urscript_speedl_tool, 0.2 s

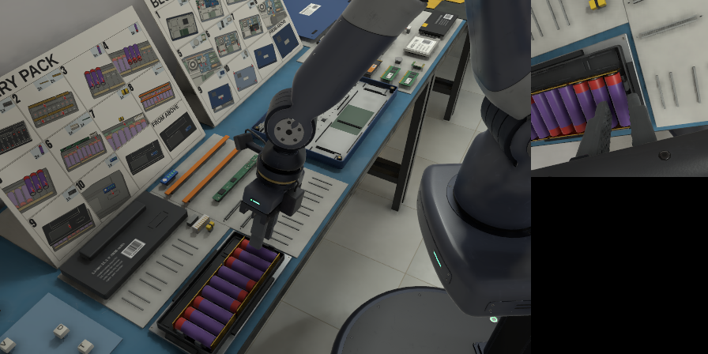R -13 638 553, -20 97 -11, 51 20 84, 21. Camera 687, -1 68 74, 100 1 0

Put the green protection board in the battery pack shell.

speedl(in_tool([0.132, 0.111, -0.078, -0.20, -0.12, 0.00]), a=5)
rq_move(207)
